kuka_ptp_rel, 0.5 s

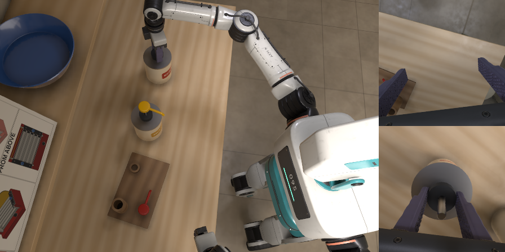R joints 118 70 -116 57 97 -95 -22, 447 -622 161, 0 0 -100, -13 99 0, 48. L joints 124 35 -97 95 119 -100 66, 431 152 288, 0 0 -100, -8 100 0, 128. Torso joints 375. Base. Camera 510 95 1217, -11 -34 -93, -98 20 5

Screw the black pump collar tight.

R: PTP_REL {A1 0.52, A2 -0.58, A3 -1.46, A4 -0.78, A5 0.95, A6 0.22, A7 58.57}
R: GRIP(38.4)
